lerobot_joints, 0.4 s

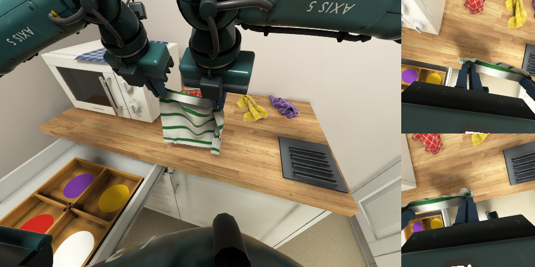R joints 118 11 -85 104 -88 100 -79, 410 13 413, 45 -8 -89, -17 -99 1, 3. L joints 104 47 -71 119 -92 98 -118, 437 160 415, 46 -7 -88, -16 -99 0, 7. Torso joints 412. Base. Head 8 42. Camera 112 12 587, 73 10 -67, 14 -99 0
{"right_j1.pos": 117.5, "right_j2.pos": 11.0, "right_j3.pos": -84.8, "right_j4.pos": 103.6, "right_j5.pos": -88.0, "right_j6.pos": 99.8, "right_j7.pos": -78.9, "right_grip.pos": 2, "left_j1.pos": 104.3, "left_j2.pos": 47.4, "left_j3.pos": -70.9, "left_j4.pos": 119.5, "left_j5.pos": -92.1, "left_j6.pos": 98.4, "left_j7.pos": -117.7, "left_grip.pos": 6, "t1.pos": 412.1, "forward.pos": 0.0, "left.pos": 0.0, "turn_left.pos": 0.0, "pan.pos": 8.1, "tilt.pos": 42.1}

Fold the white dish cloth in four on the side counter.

{"right_j1.pos": 117.5, "right_j2.pos": 11.0, "right_j3.pos": -84.9, "right_j4.pos": 103.5, "right_j5.pos": -87.9, "right_j6.pos": 100.0, "right_j7.pos": -78.9, "right_grip.pos": 0, "left_j1.pos": 104.4, "left_j2.pos": 47.4, "left_j3.pos": -71.0, "left_j4.pos": 119.5, "left_j5.pos": -92.2, "left_j6.pos": 98.7, "left_j7.pos": -117.6, "left_grip.pos": 5, "t1.pos": 412.1, "forward.pos": -0.2, "left.pos": 0.0, "turn_left.pos": 0.0, "pan.pos": 8.2, "tilt.pos": 42.0}
